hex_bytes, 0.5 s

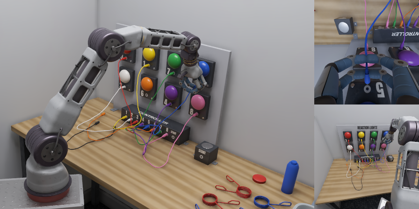R 210 590 1583, 21 95 25, -78 0 63, 0, tips 18 -5 129, 18 5 129, -18 11 128, -18 -10 128. Base. Camera 893, 3 39 92, 100 -8 0

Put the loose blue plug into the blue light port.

7018007C880A7FC81FFFF800800800800800800800800800800800800800800800
